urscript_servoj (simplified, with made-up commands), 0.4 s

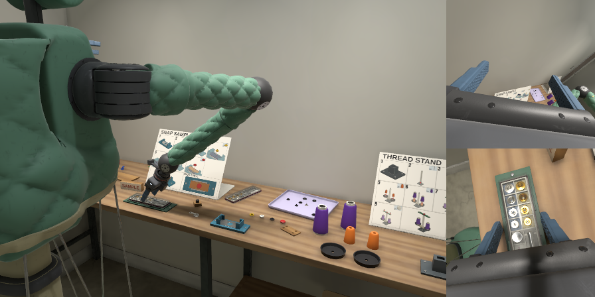R joints 86 20 -130 106 58 -18 -162, 611 107 40, 3 56 -83, 100 -6 0, 70. L joints 38 79 -19 112 -59 33 -11, 759 457 679, 71 -69 -12, -63 -71 33, 110. Torso joints 824. Base. Camera -615 -808 711, 87 39 -29, 41 -91 -1
right: servoj([1.4984, 0.3520, -2.2659, 1.8494, 1.0186, -0.3183, -2.8224])
right: rq_move(94)
left: servoj([0.6715, 1.3837, -0.3288, 1.9515, -1.0226, 0.5793, -0.1911])
left: rq_move(0)
set_torso([0.824])
set_base([0.000, 0.000, 0.0000])

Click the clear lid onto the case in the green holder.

right: servoj([1.4776, 0.3535, -2.2592, 1.8351, 1.0156, -0.3200, -2.8359])
left: servoj([0.6682, 1.3845, -0.3281, 1.9523, -1.0212, 0.5771, -0.1935])
set_torso([0.825])
set_base([0.000, 0.000, -0.0002])
